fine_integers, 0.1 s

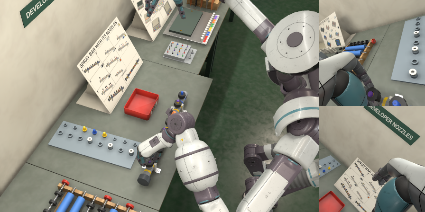R 682 -194 501, 0 0 -100, 100 0 0, 119, tips 21 -14 152, 30 130 154, 6 130 155. L 689 279 98, 1 -1 -100, -87 -50 0, 15, tips 20 -33 153, 23 -81 154, 9 -56 79. Base. Camera 606 1161 1398, 4 -68 -73, -99 -10 4
68199,-19397,50090,-22222,-22202,35,11900,2129,-1359,15191,2995,12959,15360,573,13026,15451,68860,27851,9777,27177,-15756,156,1525,2032,-3262,15251,2307,-8074,15449,885,-5581,7895,0,0,0

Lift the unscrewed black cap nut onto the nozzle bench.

68168,-19452,50097,-22216,-22203,13,11900,2125,-1353,15192,2996,12954,15362,572,13022,15453,68858,27630,9878,28396,-13455,156,27,2357,-4499,14968,2525,-6668,15058,884,-5582,7910,-18,-19,-2
